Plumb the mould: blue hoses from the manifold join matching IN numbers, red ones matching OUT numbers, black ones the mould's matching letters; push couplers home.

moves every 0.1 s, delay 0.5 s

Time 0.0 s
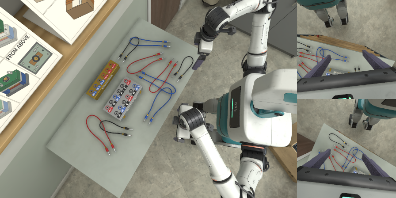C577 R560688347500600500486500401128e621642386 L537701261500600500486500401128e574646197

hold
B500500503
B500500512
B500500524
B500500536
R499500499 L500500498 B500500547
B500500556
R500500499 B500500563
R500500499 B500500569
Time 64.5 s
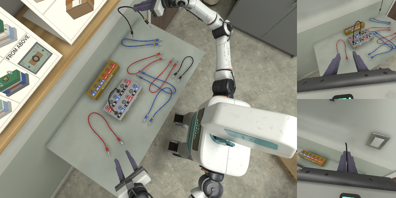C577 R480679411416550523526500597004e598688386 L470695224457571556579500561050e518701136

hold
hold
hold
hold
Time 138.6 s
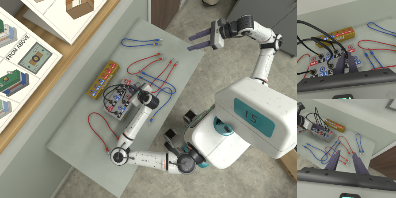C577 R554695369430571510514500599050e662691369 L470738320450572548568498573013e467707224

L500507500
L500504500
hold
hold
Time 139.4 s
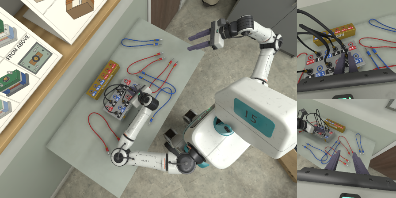C577 R554695369430571510514500599050e662691369 L470745319450572548568499573013e467709222

L501533496494500496500
L501532496494500496500
L501531495494500495500
hold
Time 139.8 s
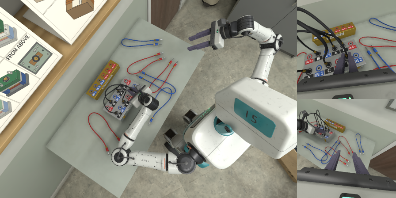C577 R554695369430571510514500599050e662691369 L470748319449572548568499573013e467710222

hold
hold
L501514498497500497500
L501501500500500499500
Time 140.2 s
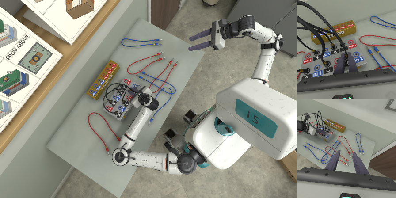C577 R555695368430570510514500599050e662691369 L470751319449572547568500574013e468712222

L501498500501500499500
L501497500
hold
hold
L501497500501500500512
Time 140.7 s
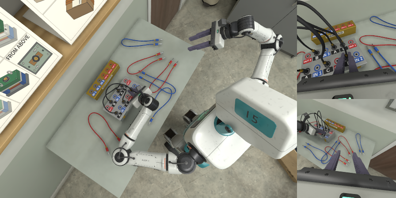C577 R554695369430571510514500599050e662691369 L470751319449572547568500573013e468712222

hold
hold
hold
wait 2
R499501500
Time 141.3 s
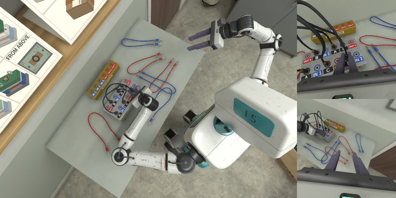C577 R554695369430571510514500599050e662691369 L470751319449572548568499574013e468712222

R496504501 L502498498
R491509503500499499500 L505493495
R482516507500498497500 L510485490
R473523509499498496500 L514479486
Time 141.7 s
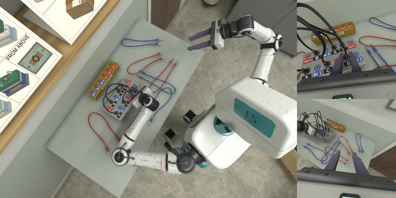C577 R554695369430571510514500599050e662691369 L470749319449571548568499573025e468712222

R467530511499498495500 L516473484499501500500e498484499
R464534513500498495500 L517470482499502500525e499481499
R462535513500497495500 L515469484500505500500
R461535513500497495500 L511469487500508500500
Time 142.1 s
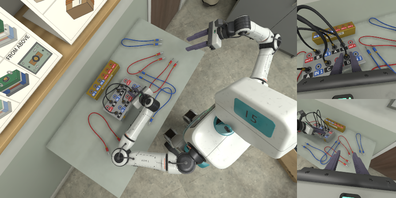C577 R551698370431572509513500599050e661691370 L471747318449571548568499574025e467711222

R461534513500498495500 L505469491500512500500
R462534514500498495500 L501470494500516500500
R462534514500497495500e460504499 L499470495500518500500e501494481
R462534513500497495500 L499470495500518500500
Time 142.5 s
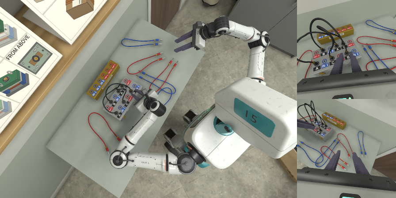C577 R537711375437577506509500600050e648693374 L479735311450571549570499572025e467705221

R466530513501498495500 L499470495500519500500e505490469
R471526510501499496500 L499469494501519500500
R480518507501499498500 L500469494501519500500
R488512505500499499500 L499471494500518501500
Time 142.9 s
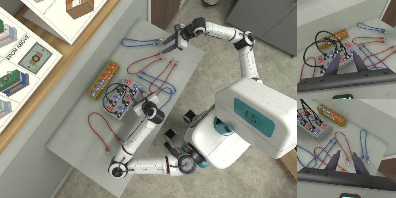C577 R519727380443582502504501600050e630697375 L481721307461571558583499556050e467700211

R494504504 L499473495500516501500
L500477495500514501500
R500499500 L500484496500510500500
L501491498500506500500
